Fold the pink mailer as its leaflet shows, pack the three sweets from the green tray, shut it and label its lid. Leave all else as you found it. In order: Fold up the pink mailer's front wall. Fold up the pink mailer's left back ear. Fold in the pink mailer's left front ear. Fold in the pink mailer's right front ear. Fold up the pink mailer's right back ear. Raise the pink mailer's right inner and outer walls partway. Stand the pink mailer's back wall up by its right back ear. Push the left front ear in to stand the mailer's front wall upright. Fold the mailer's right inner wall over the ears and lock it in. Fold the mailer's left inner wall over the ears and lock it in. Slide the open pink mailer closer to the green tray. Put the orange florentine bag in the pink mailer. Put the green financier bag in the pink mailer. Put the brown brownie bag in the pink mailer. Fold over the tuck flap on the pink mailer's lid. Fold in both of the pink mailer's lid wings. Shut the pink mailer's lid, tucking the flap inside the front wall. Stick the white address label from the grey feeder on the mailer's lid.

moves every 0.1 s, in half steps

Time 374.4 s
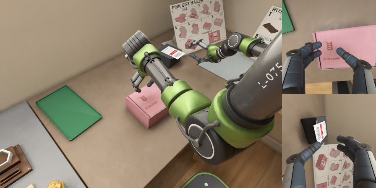C546 R570640463428526564481403517038t500472645i512527647m488527646e635581354 L504637394482598513586509550035t500527645i512475647m488475647e540580301

L453488511505462497500
L471492507503476498500
hold
hold
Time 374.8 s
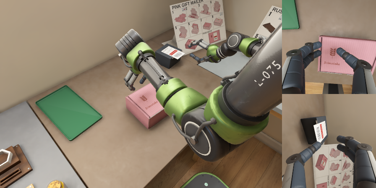C546 R570640464428526564481403517038t500472645i512527647m488527646e635581354 L498636395482598512577506564035t500527645i512475647m488474647e538580303

hold
hold
R495528503t500505500i500495500m500496500
R488556507
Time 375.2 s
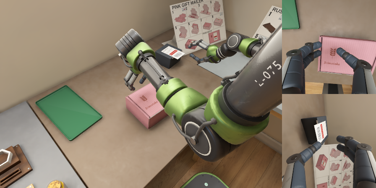C546 R570641464428526564481403517036t500473645i512526647m488526646e635581354 L498636395482598512577506564035t500527645i512475647m488474647e538580303

R477570517t500505500i500495500m500496500
R472564523t500505500i500495500m500496500
R464548530t500505500i500495500m500496500
R464534532t500505500i500495500m500496500
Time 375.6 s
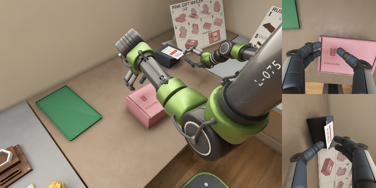C546 R564652468428525564481403517022t500480645i512519647m488520646e632581363 L498636395482598512577506564035t500527645i512475647m488474647e538580303

R466520529t500505500i500495500m500496500
R472512523t500505500i500495500m500496500
R482506513t500505500i500495500m500496500
R491500508t500505500i500495500m500496500
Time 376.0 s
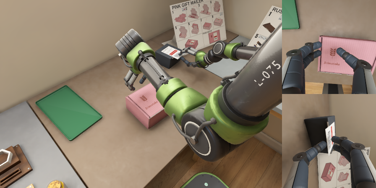C546 R560654472428525564481403517013t500485645i512514647m488516646e628580370 L498636395482598512577506564035t500527645i512475647m488474647e539580303

Rt500505500i500495500m500496500
Rt500505500i500494500m500496500
Rt500505500i500494500m500496500
Rt500505500i500494500m500496500
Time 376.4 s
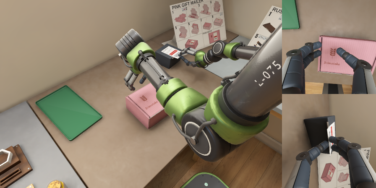C546 R560654472428526564481403517001t500492646i512508647m488511646e628580371 L498636395482598512577506564035t500527645i512475647m488474647e539580303

Ri500499499m500496500
Rt500500499i500499499m500496500
Rt500499499m500496500
Rm500495500
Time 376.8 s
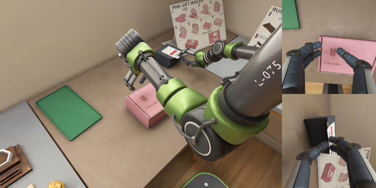C546 R560654472428526564481403517000t500492645i512508647m488508647e628580371 L498636395482598512577506564035t500527645i512475647m488474647e538580303

R501492497t500507498i500495498m500498499
R501482497t500517492i500488494m500491495
R502454496t500525486i500482491m500485491
R507420493t500525485i500480489m500482490
